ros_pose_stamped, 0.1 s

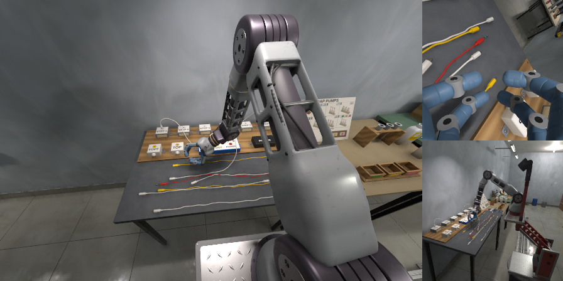R 691 252 121, -10 81 -58, 53 54 65, 22, tips 18 -19 131, 18 19 130, -18 13 147, -18 -13 147. Base. Head -6 45. Camera 231 182 692, 71 -7 -70, -10 -100 0
pose: {position: {x: 0.6911, y: 0.2516, z: 0.1215}, orientation: {x: -0.225, y: -0.861, z: -0.424, w: 0.167}}
gripper: {position: 0.0221}
thumb: {thumb_x: 0.0184, thumb_y: -0.0191, thumb_z: 0.1308}
index: {index_x: 0.0184, index_y: 0.0190, index_z: 0.1304}
middle: {middle_x: -0.0184, middle_y: 0.0132, middle_z: 0.1468}
ring: {ring_x: -0.0184, ring_y: -0.0133, ring_z: 0.1466}
base: {forward: 0.0000, left: 0.0000, turn_left: 0.000}
head: {pan: -0.100, tilt: 0.780}

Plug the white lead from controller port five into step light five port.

pose: {position: {x: 0.6839, y: 0.2641, z: 0.1169}, orientation: {x: -0.294, y: -0.834, z: -0.422, w: 0.202}}
gripper: {position: 0.0224}
thumb: {thumb_x: 0.0184, thumb_y: -0.0193, thumb_z: 0.1308}
index: {index_x: 0.0184, index_y: 0.0196, index_z: 0.1305}
middle: {middle_x: -0.0184, middle_y: 0.0131, middle_z: 0.1468}
ring: {ring_x: -0.0184, ring_y: -0.0132, ring_z: 0.1467}
head: {pan: -0.101, tilt: 0.780}
